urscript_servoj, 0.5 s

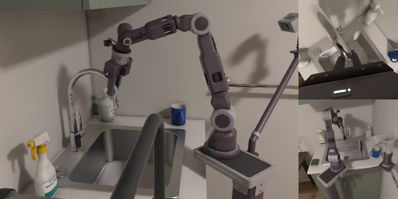R joints -36 12 20 95 -26 60 42, 457 255 1182, 40 3 -91, 37 -92 14, 24. Camera -534 775 1520, 78 -54 -32, -58 -82 -2
servoj([-0.6319, 0.2179, 0.3514, 1.6607, -0.4606, 1.0490, 0.7382])
rq_move(200)

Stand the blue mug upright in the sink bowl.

servoj([-0.6332, 0.2145, 0.3517, 1.6652, -0.4605, 1.0484, 0.7404])
rq_move(128)
